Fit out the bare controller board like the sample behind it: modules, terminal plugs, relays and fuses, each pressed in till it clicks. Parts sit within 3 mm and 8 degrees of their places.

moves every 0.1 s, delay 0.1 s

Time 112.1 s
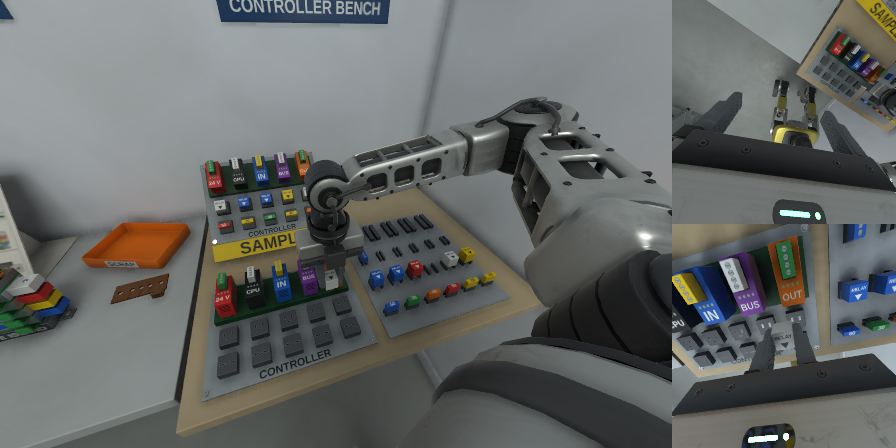C538 R496600326501600500595499531025e566531337 L422506271500600500581500559110e416474203 E464538

R450500480e446496508
R450499481
R450500481
R450502480
R452506481
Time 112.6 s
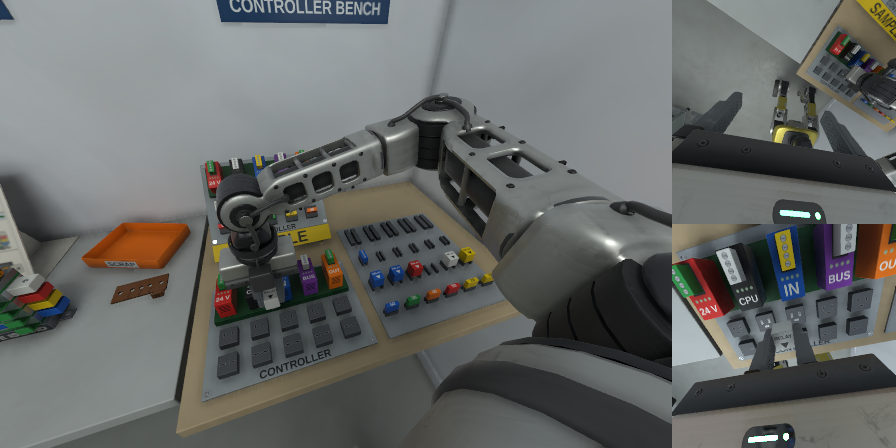C538 R469601315501600500595499531025e535531338 L422506271500600500581500559110e416474203 E464538

R456510483
R466516487
R477519491
R488518496
R495513499
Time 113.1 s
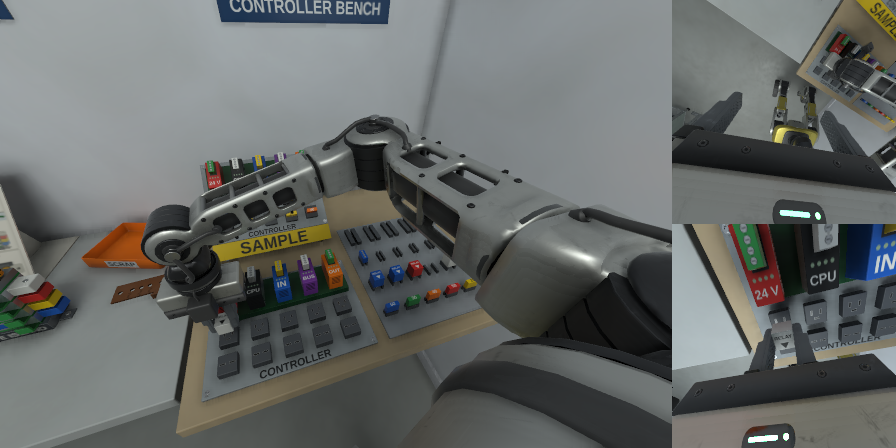C538 R453609308501600500595499531025e518537333 L422506271500600500581500559110e416474203 E464538

R499507500
R500503500
hold
hold
hold
R500502500
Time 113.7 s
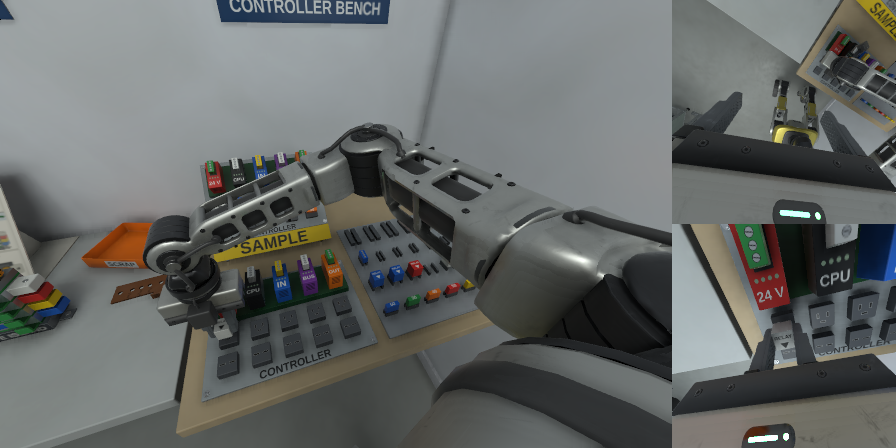C538 R453611308500600500595500531025e518538333 L422506271500600500581500559110e416474203 E464538

R500505500
R500508500
R500511500
R500514500
R500517500
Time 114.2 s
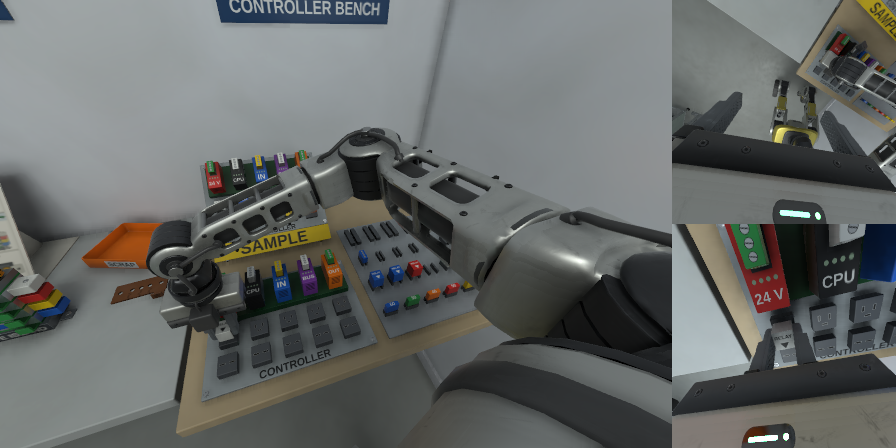C538 R452614308500600500595500531025e517540333 L422506271500600500581500559110e415474203 E464538

R500517500
R500511500
R500507500
R500503500
R500502500
hold
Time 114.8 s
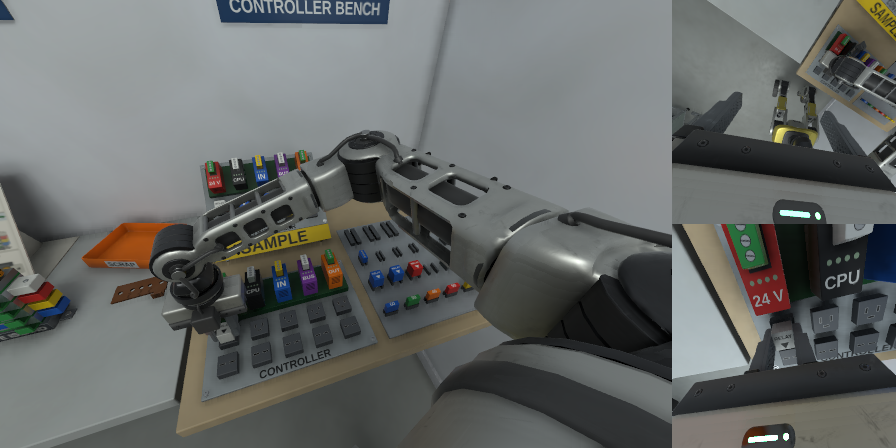C538 R453615308500600500595500531025e517540333 L422506270500600500581500559110e416474203 E464538

hold
R500500500
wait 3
R500500500500500500515
hold
hold
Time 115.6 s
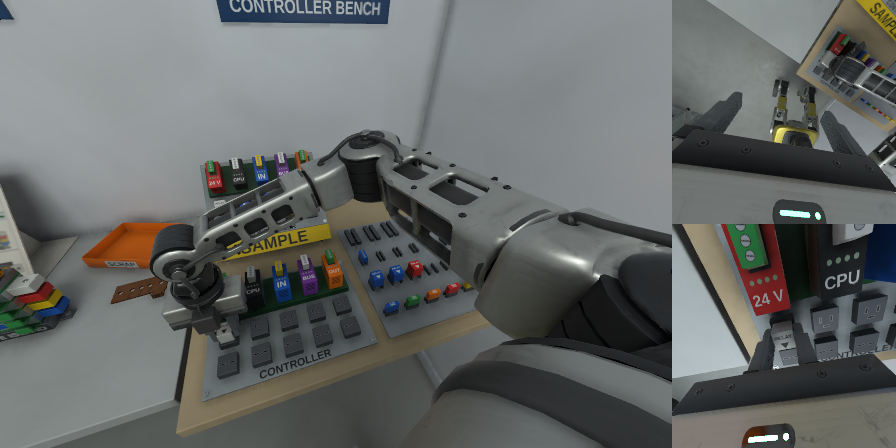C538 R453615308500600500595500531040e518540333 L422506271500600500581500559110e416474203 E464538

hold
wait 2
R500493500
R501485500
R504475502
R510470504
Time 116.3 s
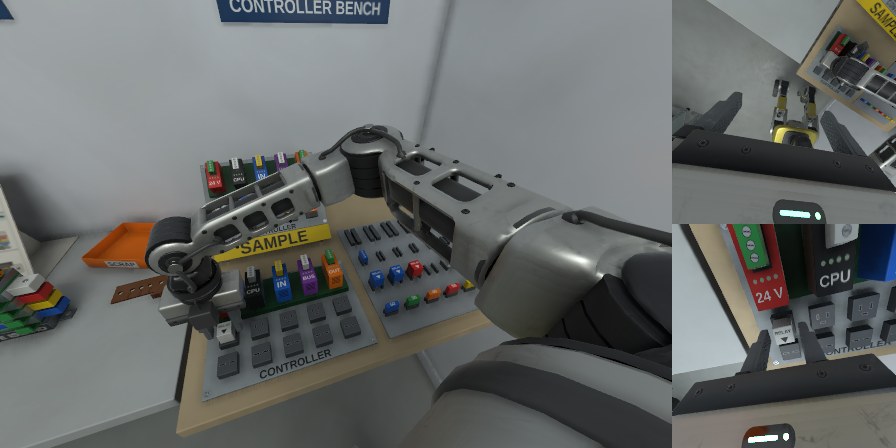C538 R453609308500600500595500531040e519537333 L422506271500600500581500559110e416474203 E464538

R525474511
R541484518
R550492521
R552497522
R552500522
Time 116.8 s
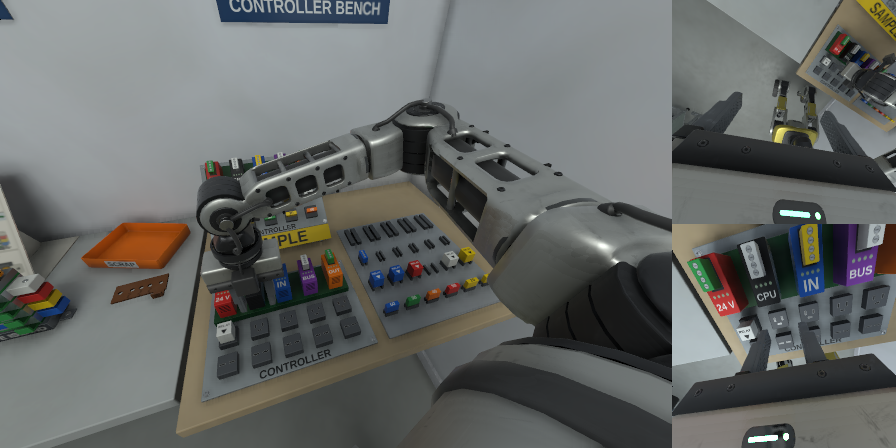C538 R474600318500600500595500531040e542532339 L422506271500600500581500559110e416474203 E464538

R552501522
R552501523e556498494
R551500522e557498490
R551500522e556501485
R552501522e555502480
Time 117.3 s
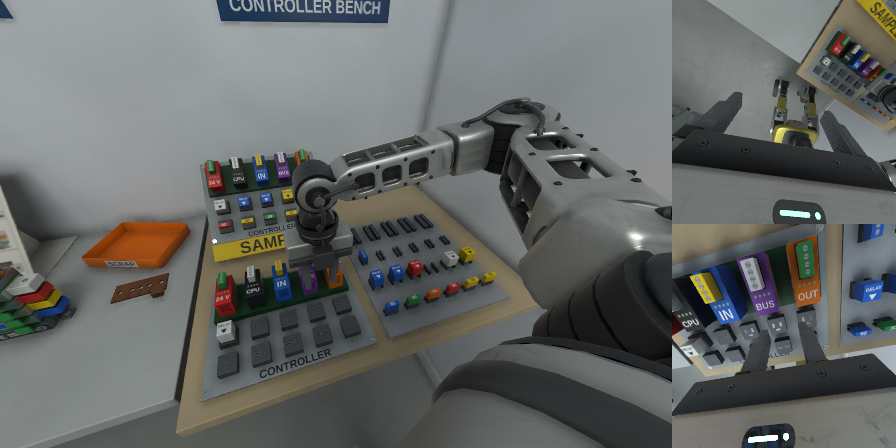C538 R502601330500600500595500531040e573532335 L422506271500600500581500559110e416474203 E464538

R551503522e551504477
R547503521
R540506517
R531509513
R519511509
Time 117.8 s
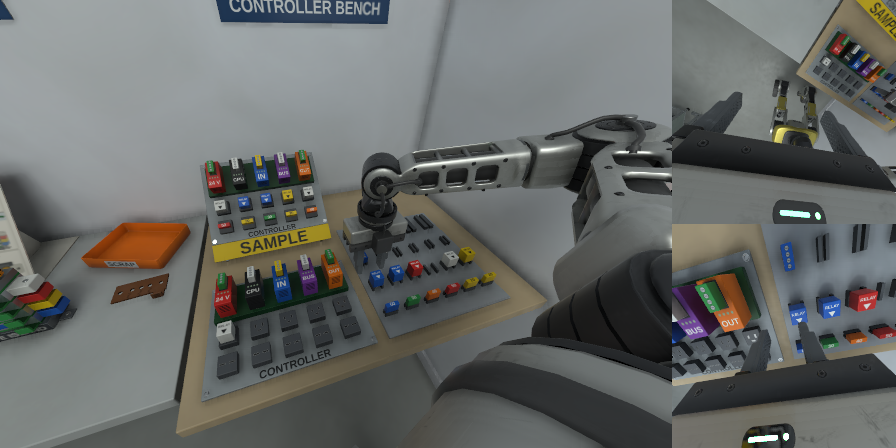C538 R525603340500600500595500531040e595534323 L422505271500600500581500559110e416474203 E464538

R510511505
R504506502
R501502500
hold
R500500500
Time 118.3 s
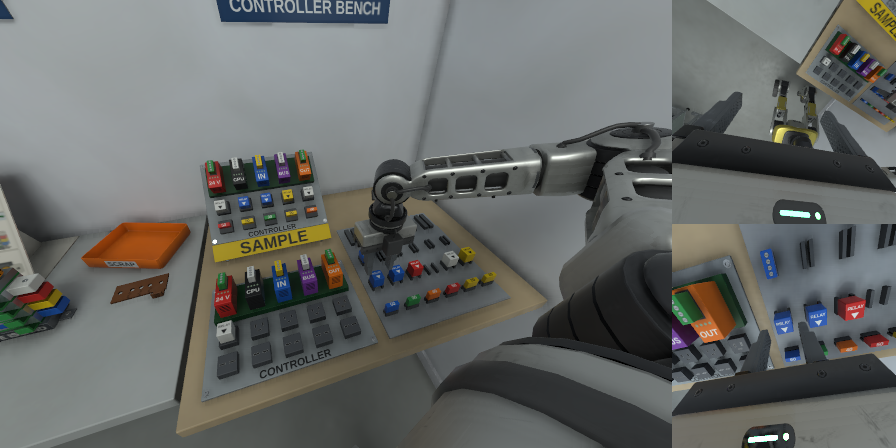C538 R528606341500600500595500531040e596535322 L422505271500600500581500559110e416474203 E464538

R500502500
R500512500
R500522500
R500523500
R500518500
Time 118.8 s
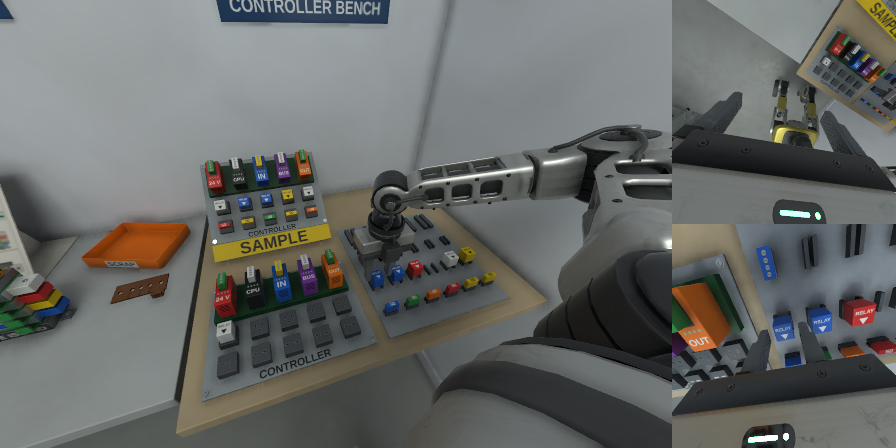C538 R528613341500600500595500531040e595537323 L422505271500600500581500559110e416474203 E464538

R500509500
hold
hold
R500500499500500500460
hold
hold
